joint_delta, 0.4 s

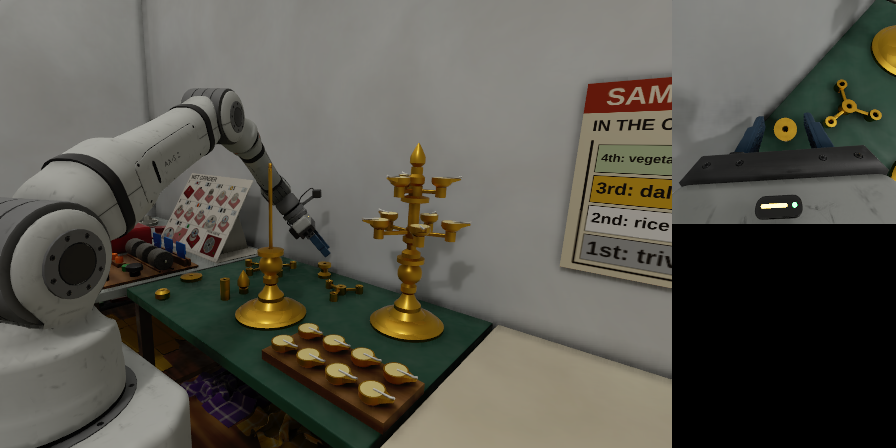R joints -27 60 63 -48 57 103, 776 204 86, 42 -49 -77, -75 -66 0, 56. Torso joints 449. Camera -26 -439 369, 78 59 -20, 61 -79 3

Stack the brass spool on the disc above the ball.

R500535498483478530500
